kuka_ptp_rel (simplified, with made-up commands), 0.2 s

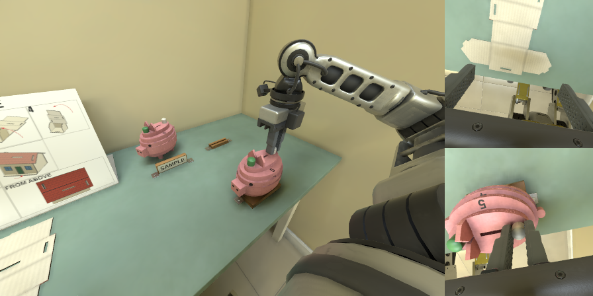R joints 110 86 -86 124 -75 109 39, 305 -355 137, 0 0 -100, 3 -100 0, 17. L joints 149 52 -115 115 131 -98 58, 321 211 242, 0 0 -100, 0 -100 0, 110. Torso joints 238. Base. Head -35 35. Camera 112 -51 368, 67 -47 -57, -57 -82 0

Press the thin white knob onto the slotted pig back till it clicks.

R: PTP_REL {A1 0.24, A2 -0.20, A3 0.34, A4 -0.24, A5 0.35, A6 0.46, A7 0.09}
R: GRIP(0.0)
